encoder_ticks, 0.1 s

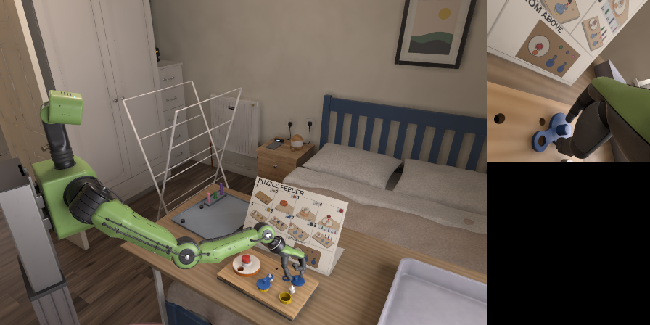R joints 41 30 53 -60 -2, 631 -535 50, -13 -38 -92, 95 -33 0, 16, tips 15 25 124, 15 68 126, 7 44 74, -10 41 66. Torso joints 696. Base. Camera -107 -1172 995, 56 71 -44, 78 -62 -2
2518,2393,2647,1363,2022,16,15,25,124,15,68,126,7,44,74,-10,41,66,696,0,0,2048

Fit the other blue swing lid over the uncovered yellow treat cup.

2488,2393,2683,1387,1943,16,15,25,124,15,68,126,7,44,75,-10,41,66,696,0,0,2048
